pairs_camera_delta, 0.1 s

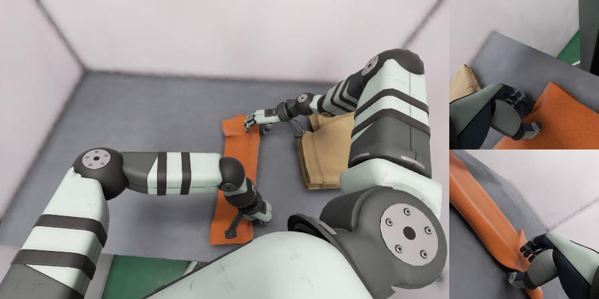R 112 -68 801, -27 46 85, -96 -21 -19, 43, tips 12 11 104, 17 67 105, 3 66 105, -11 65 103. L 78 203 644, -27 45 85, -96 -21 -19, 42, tips 13 -12 104, 18 -67 105, 3 -66 105, -11 -65 102. Base. Head -26 60. Camera 1508, 0 -49 -87

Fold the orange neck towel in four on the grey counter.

R: position x=+2 y=-1 z=-2 grip=-2 thumb thumb_x=+0 thumb_y=+1 thumb_z=+0 index index_x=+0 index_y=-2 index_z=+0 middle middle_x=+0 middle_y=+0 middle_z=+0 ring ring_x=+0 ring_y=+1 ring_z=+0 | L: position x=+2 y=+0 z=-1 rotation rx=+0.0 ry=+0.0 rz=-0.1 grip=-1 thumb thumb_x=+0 thumb_y=+0 thumb_z=+0 index index_x=+0 index_y=+0 index_z=+0 middle middle_x=+0 middle_y=+0 middle_z=+0 ring ring_x=+0 ring_y=-1 ring_z=+0 | base forward=+0 left=+0 turn_left=+0.0
